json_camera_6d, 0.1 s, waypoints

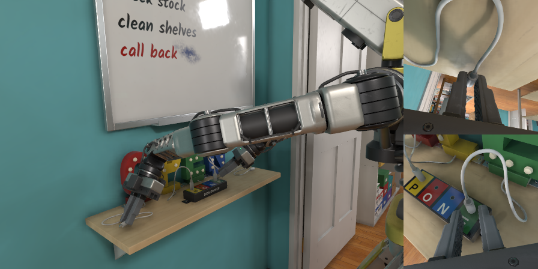R 75 138 1043, -77 63 9, -3 -18 98, 21. L -202 231 773, -37 87 -34, 78 9 -61, 11. Camera 381, -4 -98 -17
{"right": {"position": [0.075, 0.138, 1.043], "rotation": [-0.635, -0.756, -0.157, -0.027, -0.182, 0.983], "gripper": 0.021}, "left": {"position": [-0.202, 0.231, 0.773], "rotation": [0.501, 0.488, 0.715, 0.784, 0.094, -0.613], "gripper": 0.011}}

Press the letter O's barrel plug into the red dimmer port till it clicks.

{"right": {"position": [0.122, 0.106, 1.043], "rotation": [-0.776, -0.580, -0.246, -0.118, -0.250, 0.961], "gripper": 0.021}, "left": {"position": [-0.156, 0.191, 0.790], "rotation": [0.428, 0.249, 0.869, 0.862, 0.175, -0.475], "gripper": 0.000}}
